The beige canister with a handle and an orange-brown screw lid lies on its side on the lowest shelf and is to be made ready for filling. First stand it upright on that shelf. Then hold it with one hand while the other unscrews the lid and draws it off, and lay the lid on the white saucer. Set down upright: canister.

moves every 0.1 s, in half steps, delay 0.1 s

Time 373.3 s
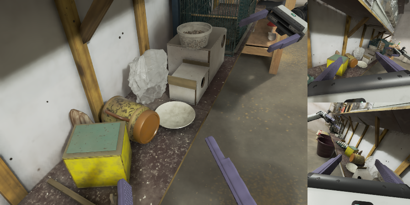C537 R576584435411507455455466583128e671594400 L499571301484507598591464518128e559617210

hold
Re510488503
Re524470507
Re530460509
Re529456511
Re526454511
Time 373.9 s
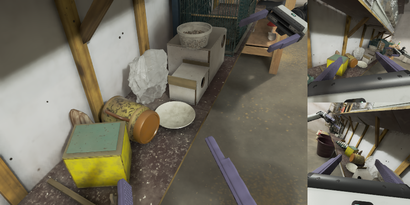C537 R576584435411507455455466583128e677586402 L499571301484507598591464518128e559617210

Re522454511
Re517456510
Re515454510
Re515452510
Re508456513
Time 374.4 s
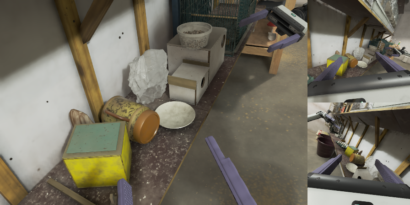C537 R576584435411507455455466583128e681573406 L499571301484507598591464518128e559617210

Re506458512
Re506458509
R490504490
R470514476500504497500e502514494
R448524463496512492500e511528481
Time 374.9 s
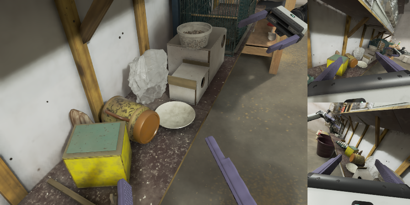C537 R573586432411508456456467583128e682568407 L499571301484507598591464518128e559617210

R433532452493522485500
R423538445491530481500e520516475
R416542442490536480500e513506485
R413542443488538482500e499482509
R414542441490538483500
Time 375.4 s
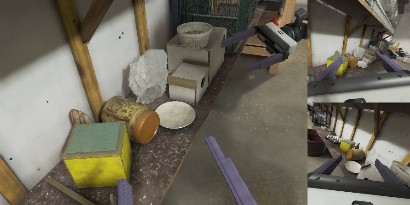C537 R551596418404520481477480595128e685569404 L499571301484507598591464518128e559617210

R431534448490532486500
R460520469493520493500
R480512486498512496500
R485508490498508496500
R487508488497506498500
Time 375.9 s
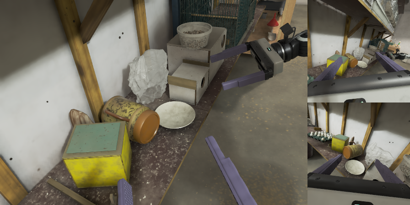C537 R540602409404526498494487599128e677562412 L499571301484507598591464518128e559617210

R485508490498506499500
R485508490500506497500
R485506490498506496500
R484506488497506498500
R485506490498506499500
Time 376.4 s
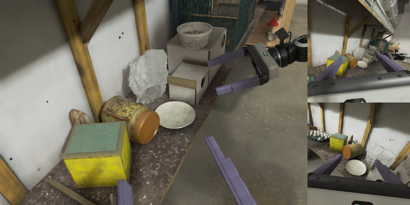C537 R537603407404528503499489599128e672560416 L499571301484507598591464518128e559617210

R487506494498508499500
R487510491498508496500
R471516482496514495500
R453524466493522495500
R442532454491528491500e412630482
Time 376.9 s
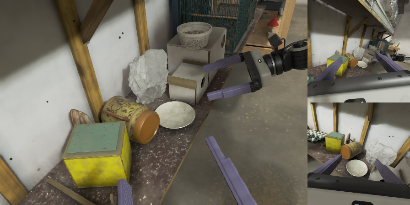C537 R529607402406531515513492599128e663576416 L499571301484507598591464518128e559617210

R437534450491532491500e381620474
R431534448492534494500e366620451
R428536446492536494500
R426538445490538493500
R431536446491538496500
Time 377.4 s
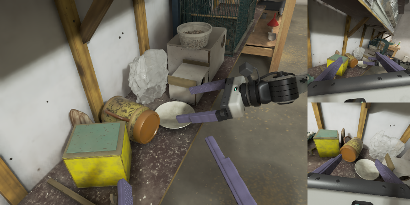C537 R510617387418540542544498590128e626608399 L499571301484507598591464518128e559617210

R438530449494532498500
R449524454496522499500
R460520464497510500500
R472512477498504499500
R488506489
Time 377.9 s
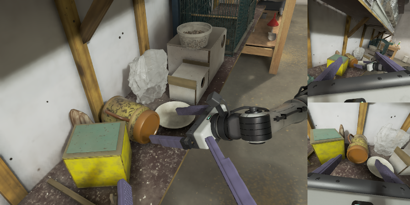C537 R497623377427542554560500580128e607615381 L499571301484507598591464518128e559617210

hold
hold
hold
hold
R488510513494500505497
R474520526487500511493
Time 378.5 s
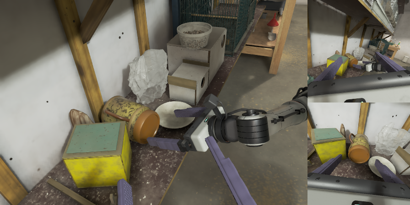C537 R496624376427542554560501580128e606615380 L499571301484507598591464518128e559617210

R464526533484500513500
R458526534481500513500
R458524531487500511500
R463522528
R469516520
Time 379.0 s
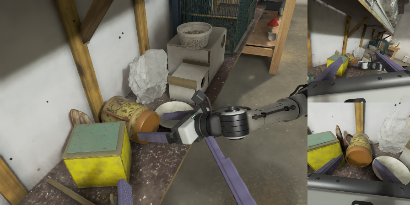C537 R486631385423541549559517579121e605613382 L499571301484507598591464518128e559617210

R477510515
R489506509
R498502503500498500465
hold
R500500500
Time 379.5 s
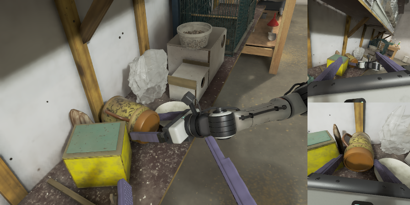C537 R481633388423541548559517579120e603612382 L499571301484507598591464518128e559617210

hold
R500496500498500499500
R502476501491500496500
R504454505484502491500
R506438509472504487500
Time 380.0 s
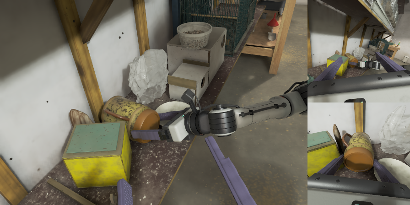C537 R482630388424546546559520578112e602610384 L499571301484507598591464518128e559617210

R508432506459504485500
R510436500454506485500
R512450494456508486500
R507472493473506493500
R502490497491502499500
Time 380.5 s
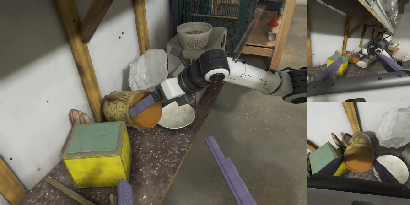C537 R485614388435571527567538564112e592603387 L499571301484507598591464518128e559617210

hold
hold
R507482493480508493500 L498512513499500502500
R516466484459514485500 L495524528498498503500
R520460480453516484500e456472483 L491534537497496505500
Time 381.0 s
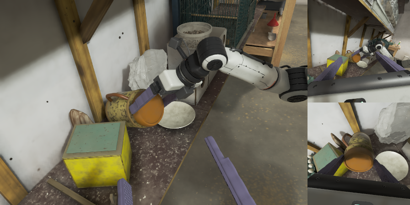C537 R486612387440577520572542555112e587599386 L498573304484508598592464518128e559618211

R521468481454520482500 L490540542495496507500
R522474479455522480500 L488548548493496510500
R522476479458524480500 L491554555490494510500
R521482478462526478500 L495556558490494510500
R518486478463526476500e473468493 L500556559489494512500
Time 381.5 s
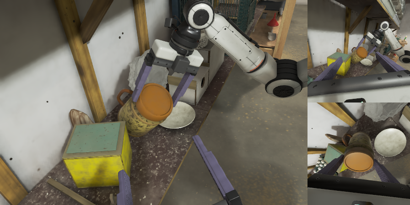C537 R492604381458590493588543519112e577591381 L496585317478512597593473524128e561621217

R513492478463528476500e484464513 L504556560489494512500
R511496481464530474500e491462526 L510554561489494512500
R508504486465530473500e495462528 L516554560489494512500
R503508490468530472500e494460525 L518554557487494511500
R500510493474532474500e497466522 L521548554487494511500
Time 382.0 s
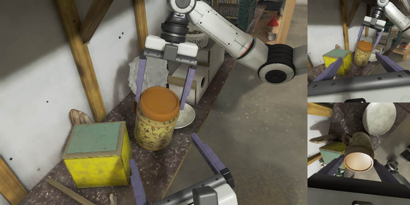C537 R495604376477592469597518482112e573580386 L498601334471519594594487531128e567625228

R498512496479532478500e500476517 L522542548489496512500
R497516500488532486500e510496517 L521536540490496510500
R500518500496530495500e520518517 L520530534490496507500
R501518498500522500500e519524511 L519520528494498505500
R500518500497514500500 L517514522
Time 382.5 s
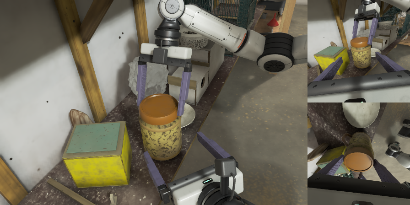C537 R495608375480591463588500453112e576580391 L504611346465525590593499536128e575626237

R500514500498508499500 L510508510
R500510500500504500516 L503502502
R498506499
hold
hold
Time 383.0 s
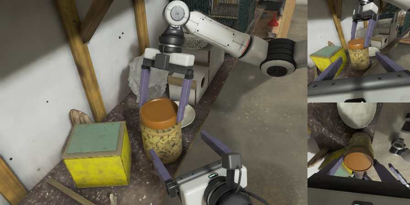C537 R495611375478591464585500448112e577582391 L505612348465525590593500536128e576626237

hold
L500500500
hold
hold
R502498501497526488500 L497502508
R500498500493556475500 L493506517
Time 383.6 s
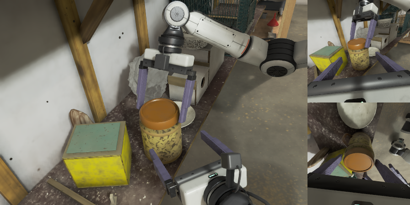C537 R495611375479591464581496441128e577582390 L505613349465525590593500536128e575627238

R498498499492572470500e489492492 L491508523
R500498500492580467500 L493508524
R502498501493586465500e491484499 L490508527
R500498500493588465500 L487510528
R500500500493588468500e491484499 L487510532
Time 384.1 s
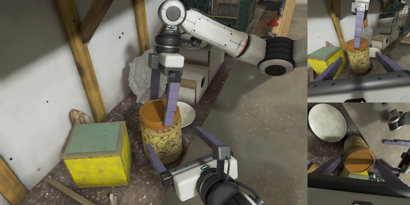C537 R495611375483595473512475404128e574579388 L502615356465525590593500536128e573627244

R500498497495588472500 L486510534
R500498500497588473500e490490490 L486510537
R498498499496588475500 L486512537e480496525
R500498500497590476500 L486512537e477496523
R500498500499590477500 L487510532e483494524
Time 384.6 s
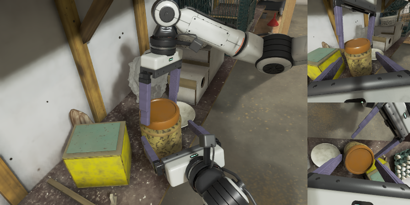C537 R495610375489598482431479431128e570576385 L498618366465525590593500536128e568626251

R500500500500590480500 L488508531e485494524
R500500500500592483500 L489508529e480494515
R501500498501592481500 L490510525e479496512
R500498500502592484500e487490481 L490506520e487496515
R500498500505592486500e491488491 L493504520e491496516
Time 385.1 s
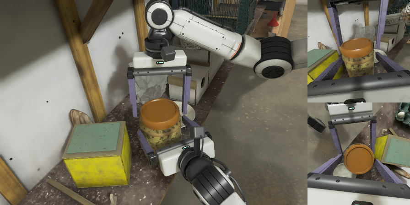C537 R495610375494599490401495511128e567575378 L495620374465525590593500536128e563625256

R500498500506590487500e491482496 L494504518
R498498499505588489500e495484497 L494506513
R500498500506586492500e493486495 L496502509
R500498500506572495500 L498502506
R500498500505554496460e495490497 L499500502497500500460
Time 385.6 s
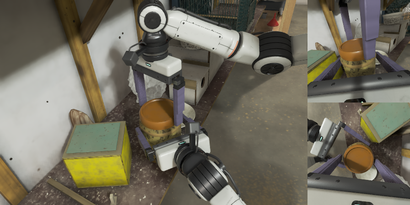C537 R495609375499600499439500579128e565571377 L494621377465525590593500536128e562624259

R500500500503530500460 L500500500497500500460
R500500500500510500460 L500500500500500500460
R500500500500502500464
R500500500500500500500
L503500500500500500490
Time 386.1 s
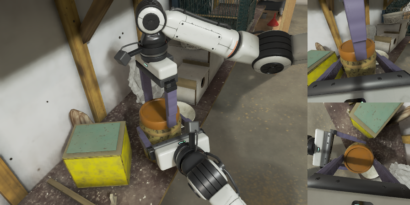C537 R495609375500600500450500587113e564570377 L494621377465526590593500536118e561624259

R500500500500498500500 L502500501500500500490
R500500500500490500500 L502500501500500500490
R498500499500480500500
R500500500500468500500 L503500500
R502500501501458498500
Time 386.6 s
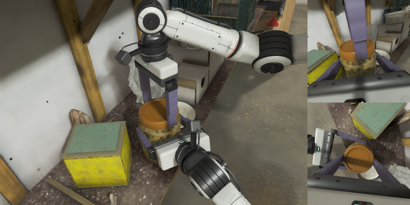C537 R494609374499600500442500581113e565570377 L493621377462526589592501539118e563624260

R500500500500510500500 L502500501500500500500
hold
R500500500
L500500500500500500500
hold
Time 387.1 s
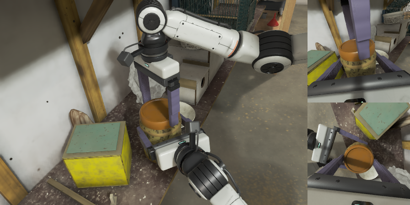C537 R495609375500600500443500582113e565570377 L493621377466526590593500536118e561624258

L496500499499494502500
L497500500499500502500
R498500499500504500500 L499500502500506500500
R500500500500492500500 L500500500500510500500
R500500500500478500500 L502500501500514500500
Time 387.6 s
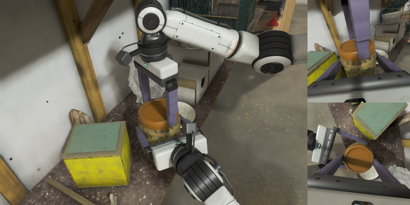C537 R494609374499600500444499583113e564570377 L493621377468526591594501533118e558623257

R503500500500462500500 L503500500500518500500
R501500498500452500500
R501500498500446500500 L501500498498510499500
R502500501500438500500 L502500501
R500500500500428500500
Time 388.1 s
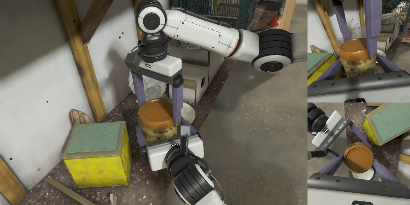C537 R494609375499600500414499552113e565569378 L493621377476526594597501525118e551622254

R500500500503418500500
R501500498503410500500
R500500500500406500500e504488515
R502500501500406500500
R502500501500406500500 L499500502500500500500
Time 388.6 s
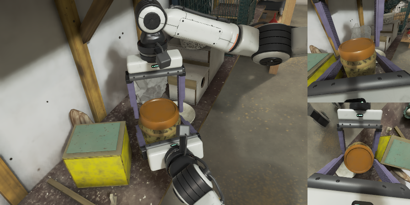C537 R494609375499600500405499470113e565566381 L494621377476526594597501524118e551622254

R501500498503404500500
R501500498503404500500
R503500500500404500500
R502500501500406500500
R502500501501406498500
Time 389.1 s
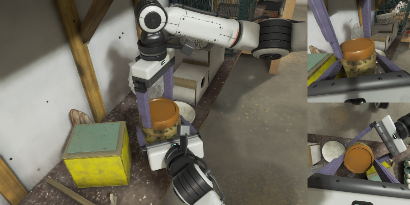C537 R494609375499600500465499406113e566564384 L494621377476526594597502524118e551622254

R501500498503404500500e503488510
R503500500502404501500
R502500501500406500500
R502500501501406498500
R502500501502404501500
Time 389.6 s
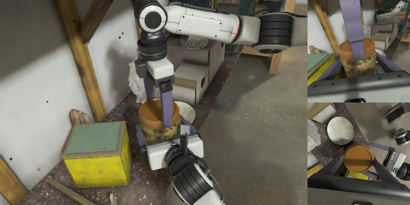C537 R494609374499600500552500415113e566561385 L494621377476526594597501524118e551622254

R502500501502404501500
R502500501500406500500
R500500503500406500500
R500500503502404501500 L497500498
R500500503502406501500
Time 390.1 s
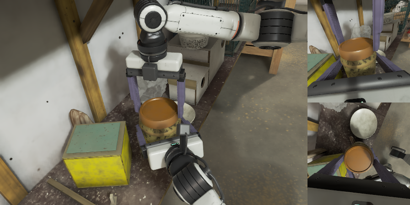C537 R494608374499600500599501489113e567560387 L494621377476526593597502524118e551622254

R499500502502406501500e504490508
R499500502502404501500
R500500503500410500500
R500500503500424500500
R500500503502446501500
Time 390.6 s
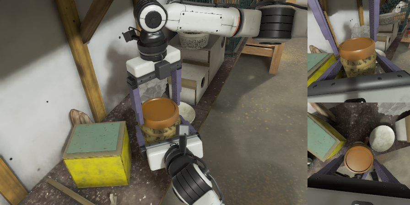C537 R494608374499600500574501567113e567557388 L493621377476526593597501524118e551622254

R500500503502474501500
hold
hold
R499498502500482500500
R499494502500462500500
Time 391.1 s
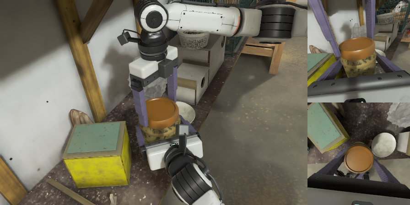C537 R494608374499600499561501579113e567557388 L493621377476526594597501524118e551622254

R500488500503450500500
R502486501503444500500
R502482501500444500500
R500480503500450500500
R500476500500462500500
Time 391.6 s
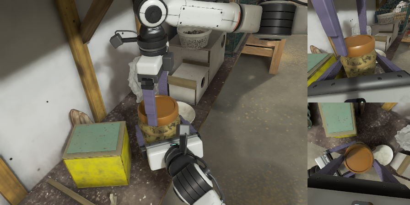C537 R494605374499600499517501599113e567555388 L493621377475526593597501525118e551622254

R500474500502474501500
R500484500500486500500
R500494500
hold
hold
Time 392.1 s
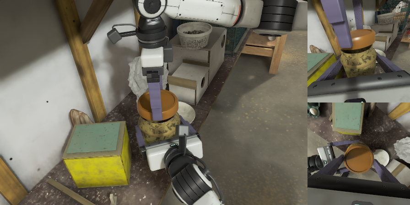C537 R494601374499600499504501600113e567552388 L493621377476526594597501525118e551622254

R513500516502510501500e515500523
R528500533500522500500e526496543
R537500541498536499500e534498549
R536500546498548499500e532500545 L500500500
R537500556498558499500
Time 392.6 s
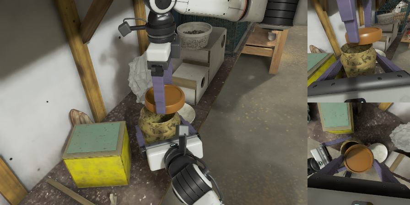C537 R501601383499600500530500595113e573552398 L493621377476526594597501525118e551622254

R534500566498566499500
R524500573500570497500
R511502577501570498500
R504510577501570498500
R502522570501572498500
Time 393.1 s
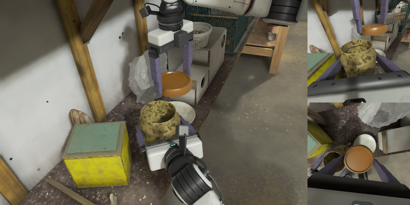C537 R507602403500600499582500557113e580553404 L493621377476526594597501525118e551622254

R498544550503572500500
R499566529502568501500
R501586513500556500500
R499594504500540500500
R500594500502522501500
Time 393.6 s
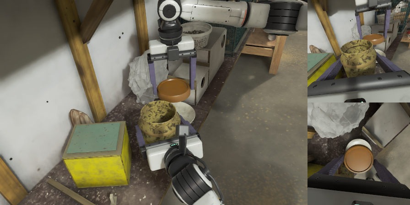C537 R507619411501600499600499506113e580560404 L493621377476526594597501525118e551622254

R500586500e505534496
R500574500500500500500e501528491
R498560499e499528487
R501546498
R500532500
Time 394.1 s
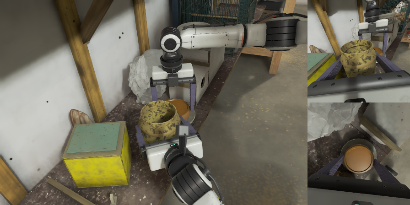C537 R507641411501600500600499500113e581571402 L493621377476526594597501525118e551622254

R500518500
hold
hold
R500502500500500500510 L500500500500500500510
R500502500500500500507
hold
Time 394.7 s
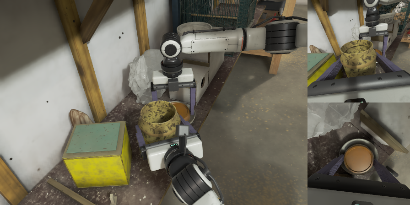C537 R507643411500600500600500500113e581572401 L493621377476526594597501525118e551622254

hold
hold
hold
R500490500 L503498490
R500468500 L507494473
